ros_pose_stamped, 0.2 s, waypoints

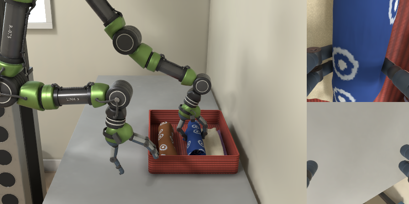R 364 -237 956, 50 0 -87, 87 1 50, 110, tips 0 -64 146, 12 63 147, -12 63 147. L 582 149 855, 21 1 -98, -98 -1 -21, 53, tips 0 34 145, 12 -36 147, -12 -36 147. Base. Camera 428 -1305 1587, -1 93 -37, 100 1 0
right_pose: {position: {x: 0.3640, y: -0.2368, z: 0.9561}, orientation: {x: 0.680, y: 0.686, z: 0.183, w: 0.182}}
right_gripper: {position: 0.1098}
right_thumb: {thumb_x: 0.0000, thumb_y: -0.0639, thumb_z: 0.1458}
right_index: {index_x: 0.0115, index_y: 0.0630, index_z: 0.1471}
right_middle: {middle_x: -0.0115, middle_y: 0.0630, middle_z: 0.1470}
left_pose: {position: {x: 0.5816, y: 0.1487, z: 0.8552}, orientation: {x: -0.708, y: 0.698, z: -0.072, w: 0.075}}
left_gripper: {position: 0.0527}
left_thumb: {thumb_x: 0.0000, thumb_y: 0.0341, thumb_z: 0.1446}
left_index: {index_x: 0.0115, index_y: -0.0357, index_z: 0.1467}
left_middle: {middle_x: -0.0115, middle_y: -0.0358, middle_z: 0.1465}
base: {forward: 0.0000, left: 0.0000, turn_left: 0.000}

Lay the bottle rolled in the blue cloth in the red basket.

right_pose: {position: {x: 0.3638, y: -0.2372, z: 0.9561}, orientation: {x: 0.680, y: 0.686, z: 0.183, w: 0.183}}
right_gripper: {position: 0.1095}
right_index: {index_x: 0.0115, index_y: 0.0633, index_z: 0.1470}
right_middle: {middle_x: -0.0115, middle_y: 0.0633, middle_z: 0.1469}
left_pose: {position: {x: 0.5815, y: 0.1487, z: 0.8557}, orientation: {x: -0.708, y: 0.698, z: -0.072, w: 0.075}}
left_gripper: {position: 0.0380}
left_thumb: {thumb_x: 0.0000, thumb_y: 0.0128, thumb_z: 0.1387}
left_index: {index_x: 0.0115, index_y: -0.0171, index_z: 0.1433}
left_middle: {middle_x: -0.0115, middle_y: -0.0172, middle_z: 0.1433}
base: {forward: -0.0001, left: -0.0005, turn_left: 0.000}
